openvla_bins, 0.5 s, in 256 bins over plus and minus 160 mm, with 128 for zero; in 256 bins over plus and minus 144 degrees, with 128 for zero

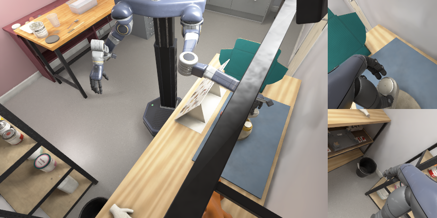R -377 -150 1157, 6 59 81, -22 80 -56, 96, tips 15 -12 123, 21 106 124, 4 106 125, -13 107 122, -28 104 102. L 498 4 1005, 20 69 70, -70 60 -38, 44, tips 15 -18 125, 24 -77 125, 6 -76 126, -10 -41 61, -21 -40 57. Base. Camera 1021, -6 -59 -80

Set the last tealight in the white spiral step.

128 128 128 128 128 128 255 128 128 128 128 128 128 128 128 128 128 128 128 128 128 128 127 76 112 130 131 133 231 128 148 128 128 108 128 128 109 128 128 127 129 129 129 129 128 128 128
